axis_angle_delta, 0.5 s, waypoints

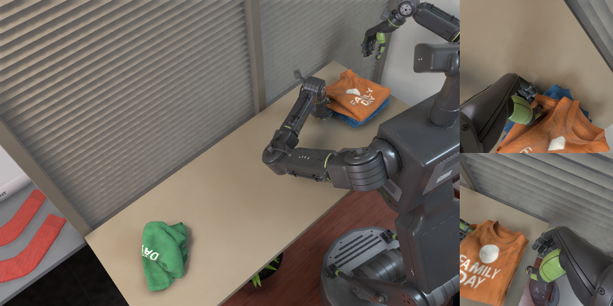R 526 -254 156, -31 30 -90, 94 19 -27, 37, tips 15 21 124, 21 72 125, 4 73 125, -13 74 121, -27 75 109. L 496 -26 46, 15 -83 -53, -4 -55 84, 6, tips 16 -39 122, 21 -58 124, 4 -61 123, -13 -60 122, -28 -62 109. Base. Camera -395 748 1290, 57 -22 -79, -49 -87 -12

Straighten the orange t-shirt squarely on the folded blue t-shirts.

right position: 0.1 0.0 0.0; index: 0.0 0.0 0.0; middle: 0.1 0.0 0.0; ring: 0.0 0.1 0.0; little: 0.0 0.0 0.0
left position: 0.0 0.2 -0.4; rotation: 0.82 0.52 0.26 0.3; gripper: 0.0; thumb: 0.0 -0.4 -0.1; index: 0.0 0.2 0.0; middle: 0.0 0.0 0.1; ring: 0.0 0.2 0.0; little: 0.0 0.2 0.0
base: 0.0 0.0 0.0
